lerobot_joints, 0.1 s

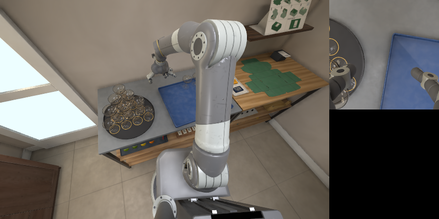R joints 0 31 18 94 -22 49 74, 685 162 249, 23 10 -97, 41 -91 0, 100, tips 0 -63 176, 30 123 159, 0 60 178, -30 125 157. Torso joints 862. Camera 10 154 858, 55 -3 -84, -5 -100 0
{"j1.pos": -0.1, "j2.pos": 31.0, "j3.pos": 17.7, "j4.pos": 93.9, "j5.pos": -22.4, "j6.pos": 48.9, "j7.pos": 73.8, "grip.pos": 66, "thumb_x.pos": 0.0, "thumb_y.pos": -62.9, "thumb_z.pos": 176.1, "index_x.pos": 30.3, "index_y.pos": 122.8, "index_z.pos": 158.7, "middle_x.pos": 0.0, "middle_y.pos": 60.3, "middle_z.pos": 178.2, "ring_x.pos": -30.3, "ring_y.pos": 124.6, "ring_z.pos": 156.9, "t1.pos": 862.3}

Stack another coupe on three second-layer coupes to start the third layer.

{"j1.pos": 5.8, "j2.pos": 31.6, "j3.pos": 18.6, "j4.pos": 94.5, "j5.pos": -21.9, "j6.pos": 47.9, "j7.pos": 70.4, "grip.pos": 66, "thumb_x.pos": 0.0, "thumb_y.pos": -63.5, "thumb_z.pos": 176.1, "index_x.pos": 30.3, "index_y.pos": 124.8, "index_z.pos": 156.8, "middle_x.pos": 0.0, "middle_y.pos": 61.4, "middle_z.pos": 178.2, "ring_x.pos": -30.3, "ring_y.pos": 124.2, "ring_z.pos": 156.8, "t1.pos": 861.8}
